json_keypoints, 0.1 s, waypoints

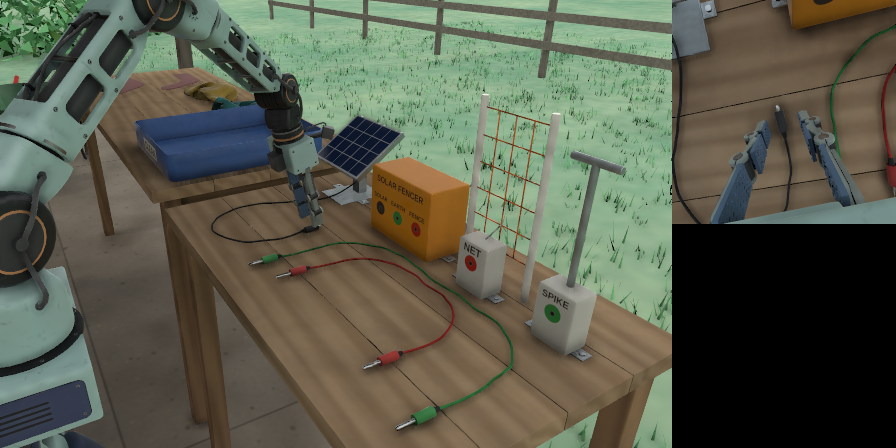R 593 300 912, 24 2 -97, 7 -100 0, 42. Base. Camera 90 -678 1415, 45 78 -44, 86 -50 0
{"arm": {"points": [564.4, 298.0, 1028.2, 591.3, 331.1, 911.8, 595.4, 269.5, 911.6]}, "base": [0.0, 0.0, 0.000]}

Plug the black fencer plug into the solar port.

{"arm": {"points": [564.5, 298.1, 1028.5, 591.2, 331.3, 912.1, 595.4, 269.8, 911.9]}, "base": [0.5, 0.4, 0.001]}
